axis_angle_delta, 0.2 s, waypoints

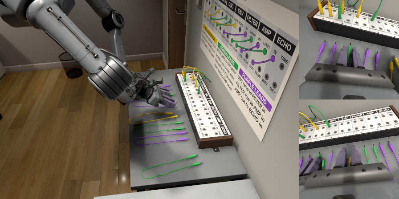R 471 -123 76, 81 2 -59, 3 -100 0, 16. L 469 29 23, 86 5 -50, 6 -100 0, 16. Base. Camera 337 -885 729, 3 78 -63, 100 -8 -5

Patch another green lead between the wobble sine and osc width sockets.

right position: 0.0 0.0 0.0
left position: -0.1 0.1 -0.5; rotation: 0.21 0.97 -0.10 0.1
base: 0.0 0.0 0.0
